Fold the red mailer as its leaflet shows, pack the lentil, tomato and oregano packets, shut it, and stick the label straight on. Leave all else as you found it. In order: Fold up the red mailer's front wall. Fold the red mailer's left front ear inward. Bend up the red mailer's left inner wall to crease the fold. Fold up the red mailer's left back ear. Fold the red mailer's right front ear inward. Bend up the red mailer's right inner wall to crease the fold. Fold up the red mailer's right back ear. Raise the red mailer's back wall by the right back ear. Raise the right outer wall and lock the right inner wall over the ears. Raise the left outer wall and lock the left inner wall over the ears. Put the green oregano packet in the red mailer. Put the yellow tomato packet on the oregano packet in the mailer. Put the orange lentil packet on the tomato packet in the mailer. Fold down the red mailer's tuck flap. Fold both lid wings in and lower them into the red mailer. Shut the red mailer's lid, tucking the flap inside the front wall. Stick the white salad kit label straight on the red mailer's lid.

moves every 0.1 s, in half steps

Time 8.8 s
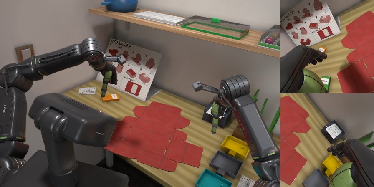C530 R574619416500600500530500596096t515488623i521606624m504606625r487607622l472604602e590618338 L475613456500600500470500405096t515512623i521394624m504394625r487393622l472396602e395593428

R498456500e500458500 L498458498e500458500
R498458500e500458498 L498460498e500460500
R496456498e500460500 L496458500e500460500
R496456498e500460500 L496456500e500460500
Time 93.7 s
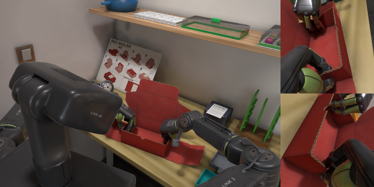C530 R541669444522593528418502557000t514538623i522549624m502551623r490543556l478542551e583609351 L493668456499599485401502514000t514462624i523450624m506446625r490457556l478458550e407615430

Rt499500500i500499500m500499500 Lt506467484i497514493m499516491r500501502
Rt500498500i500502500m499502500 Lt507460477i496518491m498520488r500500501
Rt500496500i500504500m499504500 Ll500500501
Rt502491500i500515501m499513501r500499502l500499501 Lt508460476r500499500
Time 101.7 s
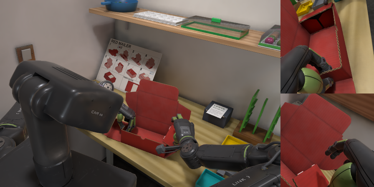C530 R544648434499574567499433574078t518500624i523593625m506593625r490540566l479539560e588588335 L493668455499599485401502514000t513460623i523451624m507447625r490457556l478458550e407615430

Rt503496500
Rt502497500
R498504504498502500500t500504500i500494500m500495500
R500502502498506500500t498512500i500487500m500488500e491490513
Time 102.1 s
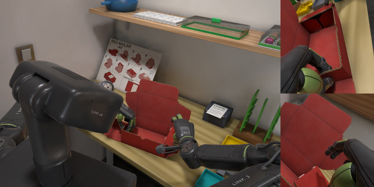C530 R544649434499574567499433574080t518498624i523593625m506593625r490540566l479539560e587588335 L493668455499599485401502514000t513460623i523451624m507447625r490457556l478458550e407615430

R502500500500512500500t498513500i500487500m500488500e482476523
R506500496502516500500t499512500i500488500m500488500e469460534
Rt500511500i500495500m500495500
Rt500504500i500496500m500495500
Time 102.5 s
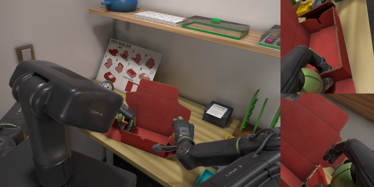C530 R545648433504574567505433574049t515514624i523577625m506578625r490540566l479539560e583582340 L493668455499599485401502514000t513460623i523451624m507447625r490457556l478458550e407615430

Rt500503500i500498500m500497500
Rt501501500i500499500m500499500
Rt502515498i500493499m500493498r500500498l500501498
Rt503527493i499486497m500487496r500500497l501500497
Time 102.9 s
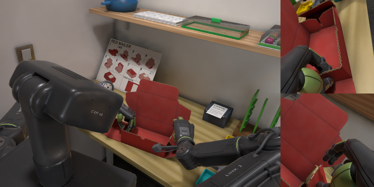C530 R545649433504574567506433574044t514517624i523576625m506576625r490540566l479539560e583582340 L493668455499599485401502514000t513460623i523451624m507447625r490457556l478458550e407615430

R500502500t503529492i499485497m500485496l501500497 L496526498496500506500
Rt500489502i500506501m500505502r500500502l500500501 L496530498493500508500
R502500500500502500500t499475506r500500502l500500502
Rt499468506 L494530498
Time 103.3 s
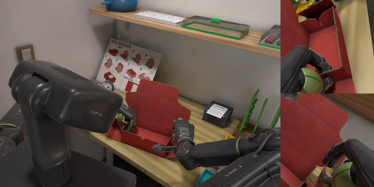C530 R545649433505574567506433574029t515528623i523571625m506571625r490540565l479539559e583582340 L493668455499599485401501514000t513460623i523451624m507447625r490457556l478458550e407615430

Rt500478502r500500501
Rt501486500
hold
Rt501497500
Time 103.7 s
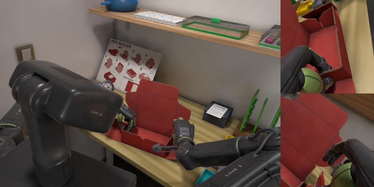C530 R545649433505574567506433574052t514508625i523575625m506575625r490540566l479539559e583582340 L493668455499599485401501514000t513460623i523451624m507447625r490457556l478458550e407615430

R502502500t502500500 L494534496
Rt502503500 L494536496
R500502500500502500500t502505500
Rt501506500
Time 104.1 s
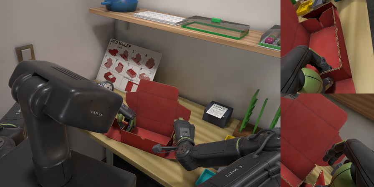C530 R545649432505574567506433574050t515510625i523575625m506575625r490540566l479539559e583582340 L493668455499599485401501514000t513460623i523451624m507447625r490457556l478458550e407615430

Rt501506500
Rt500506499
Rt500505499
hold
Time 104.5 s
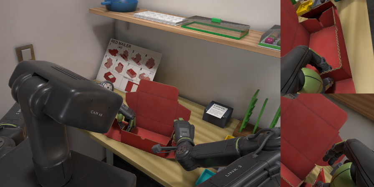C530 R545649432506574567507433574042t515518624i523575625m506575625r490540566l479539559e583582340 L493668455499599485401501514000t513460623i523451624m507447625r490457556l478458550e407615430

R502500504t500502500
R502502504
R502502504
hold
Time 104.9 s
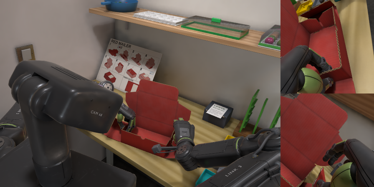C530 R546649432506574567507433574040t515520624i523575625m506575625r490540566l479539559e583582340 L493668455499599485401501514000t513460623i523451624m507447625r490457556l478458550e407615430

hold
R506500502502496506500t501499501 L494534496
R516500499503494514500e527526464 L494532496
R529502492502492522500e541548439 L494530494
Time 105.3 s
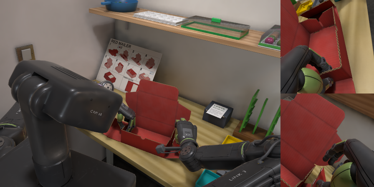C530 R547649432501574568508432573041t515520625i523575625m506575625r490540566l479539559e586585337 L493668455499599485401501514000t513460623i523451624m507447625r490457556l478458550e407615430

R539502487504492528500t501499500e546564419 L494528494
R550502480506500529500t500498500e541570415
R556500476506510527500e530570418
R556506474508516523500e519564431 L494528496494500506500
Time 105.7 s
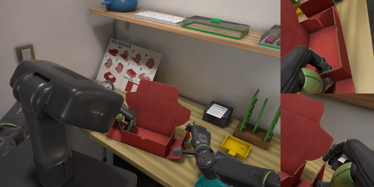C530 R557649428486570570522433571042t515519625i523575625m506575625r490540566l479539559e594599319 L493668455499599485401501514000t513460623i523451624m507447625r490457556l478458550e407615430

R554516474509520519500e510552451
R546530477507520517500e504542470
R537542483507518513500e504542480 Le510512501
R527538488505516508500e499534490
